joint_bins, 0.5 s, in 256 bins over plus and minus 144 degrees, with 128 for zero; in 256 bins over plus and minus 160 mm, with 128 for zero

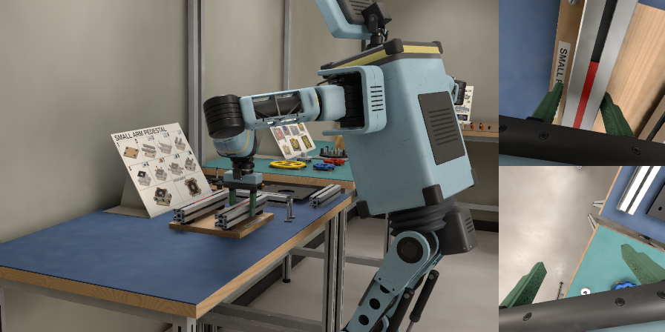R joints 129 96 -106 132 -88 95 -100, 302 -426 213, 0 0 -100, 68 74 0, 110. L joints 102 58 -110 122 72 -71 -10, 372 264 49, 0 0 -100, 98 21 0, 54. Torso joints 465. Base. Camera -766 1760 525, 59 -79 -17, -80 -60 1

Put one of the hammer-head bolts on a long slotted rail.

128 128 128 128 128 128 128 255 130 129 130 130 130 126 128 125 128 128 128 128
